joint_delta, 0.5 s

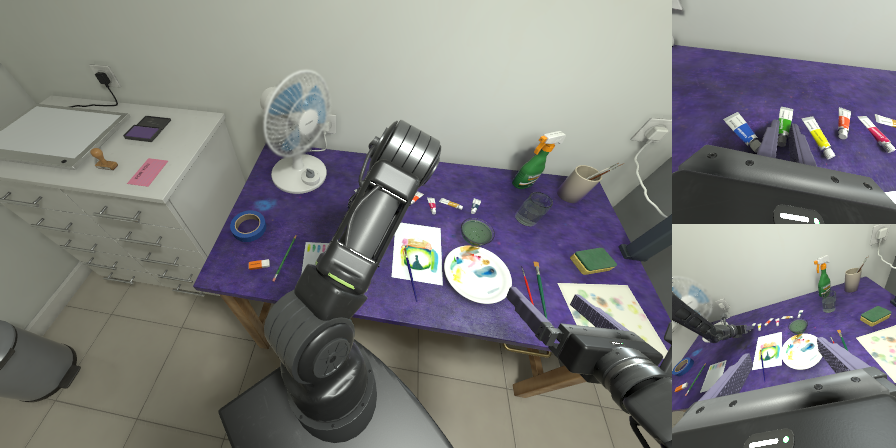R joints -18 -2 -4 144 93 20 54, 445 19 288, 50 70 -52, 77 -63 -11, 110. L joints 5 52 -46 110 161 38 28, 549 555 18, 66 40 -63, 51 -86 0, 18. Torso joints 540. Camera 15 62 791, 35 50 -80, 82 -57 0

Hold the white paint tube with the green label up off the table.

R508563493459456556486493 L456412477553460469488498
